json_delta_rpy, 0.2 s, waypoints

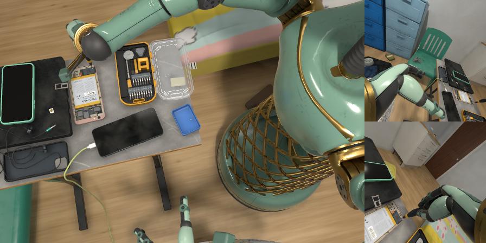R 524 -247 117, 6 -8 -100, 31 -95 9, 4, tips 13 31 104, 20 47 105, 5 49 105. L 425 166 212, 19 -87 -45, -88 -35 32, 81, tips 13 10 103, 18 -89 104, 3 -89 105. Camera 398 200 853, -7 -29 -95, -97 22 0

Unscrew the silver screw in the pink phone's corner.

{"right": {"position": {"x": 0.7, "y": 1.0, "z": -1.0}, "rotation": {"roll": 0.1, "pitch": -0.1, "yaw": 0.2}, "grip": 0.00, "thumb": {"thumb_x": 0.6, "thumb_y": 9.1, "thumb_z": -3.1}, "index": {"index_x": -1.2, "index_y": -5.1, "index_z": -1.8}, "middle": {"middle_x": 0.0, "middle_y": -5.5, "middle_z": -2.5}}}
